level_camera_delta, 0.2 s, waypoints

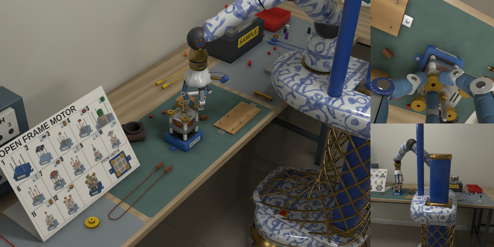R 42 1102 1527, 0 100 -1, -70 0 -72, 18, tips 0 -16 146, 16 9 146, -15 9 146. Base. Camera 1257, 0 61 79, 100 0 0

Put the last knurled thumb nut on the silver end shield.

R500500500500500500485t500507496i489493494m510495495 B500500500
